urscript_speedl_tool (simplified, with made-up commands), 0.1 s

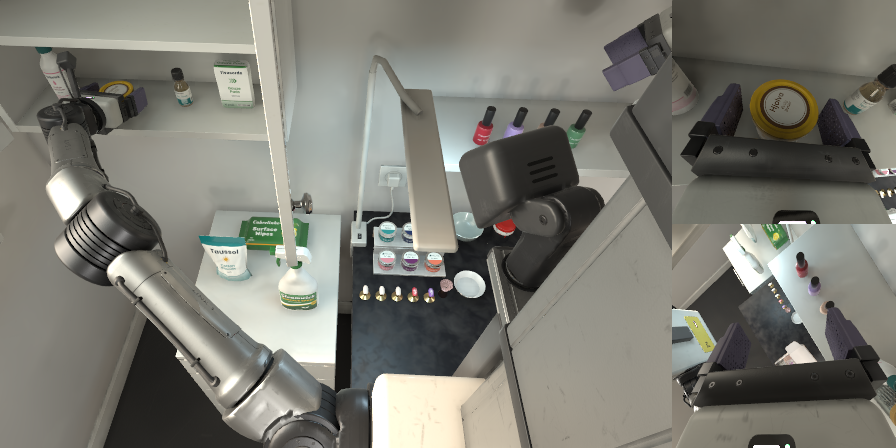R 461 375 625, -62 76 20, 44 12 89, 94. L -459 551 771, 15 25 96, 99 0 -15, 94. Camera 1059, 1 79 61, 100 -1 0

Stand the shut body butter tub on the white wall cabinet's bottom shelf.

right: speedl(in_tool([0.000, 0.000, 0.000, 0.00, 0.00, 0.00]), a=5)
right: rq_move(0)
left: speedl(in_tool([-0.025, 0.003, -0.104, 0.00, 0.00, 0.00]), a=5)
left: rq_move(1)
